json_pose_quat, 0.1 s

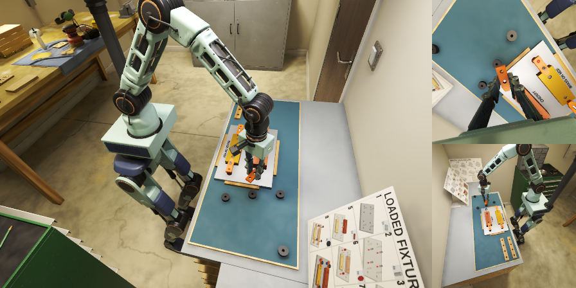R 503 -107 120, 0 0 -100, -89 46 0, 23. Base. Camera 549 -608 786, -23 66 -72, 96 25 -8
{"arm": {"position": [0.503, -0.107, 0.120], "rotation": [0.002, 0.519, -0.855, 0.001], "gripper": 0.023}, "base": [0.000, 0.000, 0.000]}

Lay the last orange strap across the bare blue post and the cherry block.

{"arm": {"position": [0.514, -0.058, 0.116], "rotation": [0.001, 0.662, -0.750, 0.000], "gripper": 0.015}}
